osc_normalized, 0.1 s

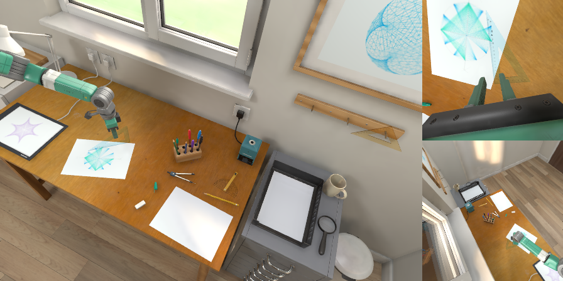R 183 301 836, 4 -5 -100, -77 64 -6, 29. Base. Camera 861 -249 1826, -19 58 -79, 91 41 8

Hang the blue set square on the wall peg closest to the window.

[-0.011, -0.003, -0.003, 0.023, 0.015, -0.039, 0.47, 0.000, 0.000, 0.000]
